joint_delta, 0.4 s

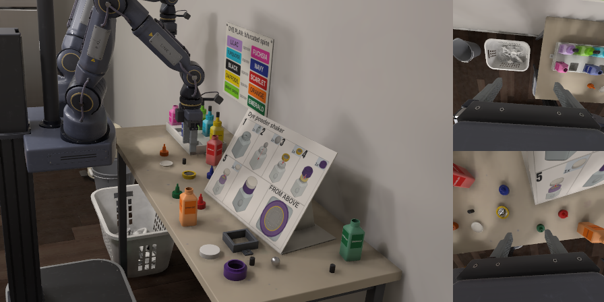R joints 22 11 -4 116 -23 46 -7, 347 -375 999, 0 1 -100, -6 -100 -1, 68. L joints 1 22 -10 74 -16 81 -9, 494 358 1153, 0 0 -100, 0 -100 0, 110. Torso joints 584. Base. Camera -184 -1860 1582, 38 85 -36, 92 -39 6

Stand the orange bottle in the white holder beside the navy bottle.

R649508445402578522246500 B500500500
